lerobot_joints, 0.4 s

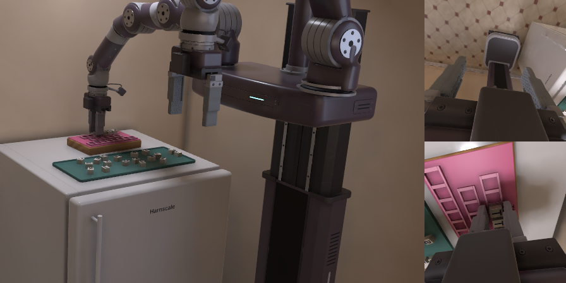R joints 86 86 1 49 0 43 -90, 98 -723 54, 0 -1 -100, 6 -100 1, 28. L joints -9 19 7 119 0 35 9, 391 134 321, 0 0 -100, 0 -100 0, 94. Torso joints 893. Base. Camera 1075 960 554, -65 -72 -26, -76 65 8
{"right_j1.pos": 86.0, "right_j2.pos": 86.4, "right_j3.pos": 0.6, "right_j4.pos": 49.0, "right_j5.pos": 0.1, "right_j6.pos": 43.3, "right_j7.pos": -89.6, "right_grip.pos": 29, "left_j1.pos": -9.0, "left_j2.pos": 18.6, "left_j3.pos": 7.0, "left_j4.pos": 119.2, "left_j5.pos": 0.1, "left_j6.pos": 35.3, "left_j7.pos": 8.9, "left_grip.pos": 100, "t1.pos": 893.3, "forward.pos": 0.0, "left.pos": 0.0, "turn_left.pos": 0.0}

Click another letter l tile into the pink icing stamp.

{"right_j1.pos": 88.1, "right_j2.pos": 76.2, "right_j3.pos": 5.9, "right_j4.pos": 61.3, "right_j5.pos": -0.1, "right_j6.pos": 36.0, "right_j7.pos": -82.0, "right_grip.pos": 38, "left_j1.pos": -9.0, "left_j2.pos": 18.6, "left_j3.pos": 7.0, "left_j4.pos": 119.2, "left_j5.pos": 0.1, "left_j6.pos": 35.3, "left_j7.pos": 8.9, "left_grip.pos": 100, "t1.pos": 893.4, "forward.pos": 0.0, "left.pos": 0.0, "turn_left.pos": 0.0}
